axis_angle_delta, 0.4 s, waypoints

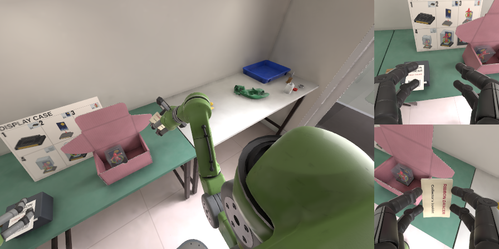R 535 -233 282, 72 18 -67, 39 -90 18, 50, tips 18 -32 147, 18 34 146, -18 32 146, -18 -34 146. L 501 290 245, 80 -17 -58, -21 -98 0, 65, tips 19 41 147, 18 -41 147, -18 -41 147, -18 41 147. Base. Head -37 45. Camera 97 -49 728, 57 -42 -71, -60 -80 0

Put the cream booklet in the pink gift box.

right position: 5.1 8.5 -5.9; rotation: -0.50 0.45 0.74 26.4; gripper: 3.5; thumb: 0.0 0.8 -0.2; index: 0.0 -1.0 -0.2; middle: 0.0 -1.0 -0.2; ring: 0.0 0.9 -0.2
left position: 0.0 0.0 0.0; gripper: 6.6; thumb: 0.0 0.0 0.0; index: 0.0 0.0 0.0; middle: 0.0 0.0 0.0; ring: 0.0 0.0 0.0
base: 0.0 0.0 0.0
head: 0.2 0.0
